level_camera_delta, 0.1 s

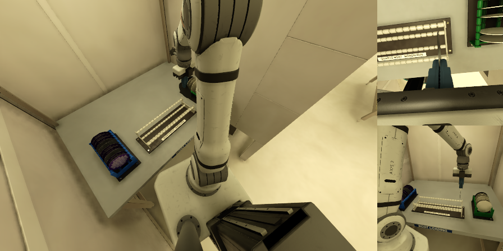R -21 460 568, 0 100 0, 70 0 72, 0. Camera 682, 0 84 55, 100 0 0

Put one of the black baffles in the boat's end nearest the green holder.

R499541498500498500501
